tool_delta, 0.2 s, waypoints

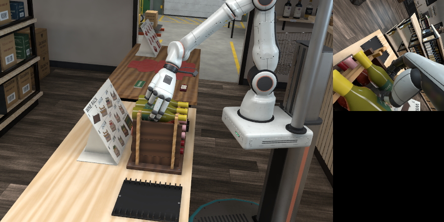R -9 647 1414, -38 92 13, -9 10 -99, 50, tips 22 30 176, 34 101 178, 9 100 178, -14 61 79, -31 60 72. Base. Camera 897, 3 41 91, 100 -6 0

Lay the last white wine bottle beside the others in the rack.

R502500500500500499486t500505499i499498500m500498499r500500500l501500500 B500500500
